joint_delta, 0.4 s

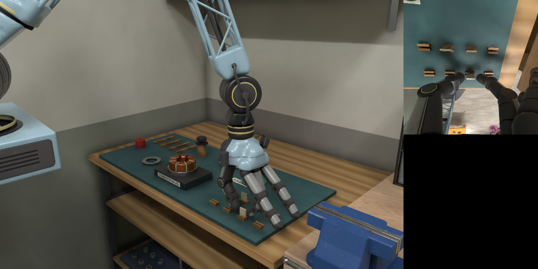R joints 23 39 -7 122 4 18 56, 536 -271 50, 0 -6 -100, 6 -100 6, 26, tips 0 -26 176, 30 124 157, 0 23 178, -30 123 159. Torso joints 588. Camera -25 -826 497, 59 74 -32, 78 -63 -3

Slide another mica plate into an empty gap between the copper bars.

R500500500500500500500489t500506500i500500500m500494500r500503498
